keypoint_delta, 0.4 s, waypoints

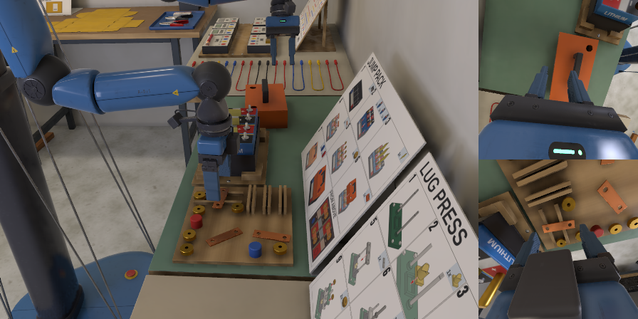R -64 512 776, 0 100 0, -21 0 -98, 81. L 110 410 1247, -1 91 -41, -100 0 3, 40. Base. Camera 570, -2 51 86, 100 4 0

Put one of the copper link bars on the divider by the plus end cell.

R502532500500500498500499498 L500500500 B500500500
